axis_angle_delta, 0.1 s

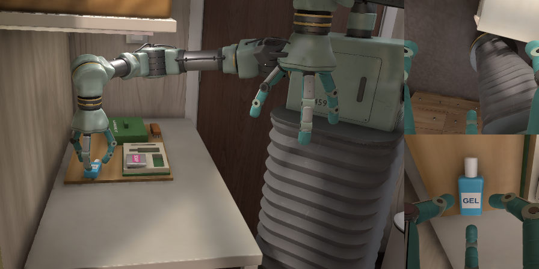R 467 -515 54, 0 -1 -100, -13 99 -1, 52, tips 0 -34 146, 29 17 146, -29 17 146. L 451 26 294, 0 0 -100, 0 -100 0, 142, tips 0 82 147, 71 -41 147, -71 -41 147. Base. Camera 1067 247 488, -78 -53 -34, -58 81 6

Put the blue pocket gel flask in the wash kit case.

right position: 0.1 -0.1 -1.2; rotation: 0.94 -0.34 0.02 0.5; gripper: 5.2; thumb: 0.0 0.0 0.0; index: -0.1 0.0 0.0; middle: 0.0 0.0 0.0
left position: 0.0 0.0 0.0; rotation: -0.86 -0.51 0.10 0.1
base: 0.0 0.0 0.0
